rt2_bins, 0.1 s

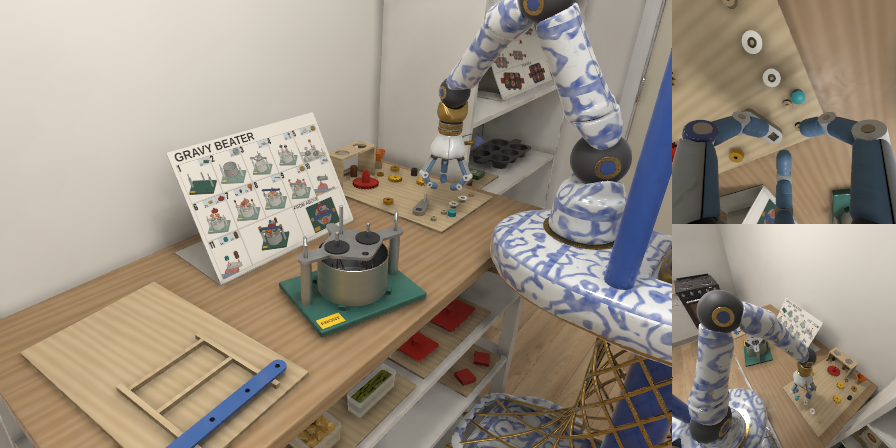R 422 -22 966, 1 1 -100, -54 84 0, 38, tips 0 -27 132, 24 13 133, -23 13 133. Base. Camera -200 1094 1526, 59 -65 -47, -74 -67 0

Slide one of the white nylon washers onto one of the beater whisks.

0 127 110 123 128 128 119 187 128 128 128 128 128 128 128 128 128 128 128 128
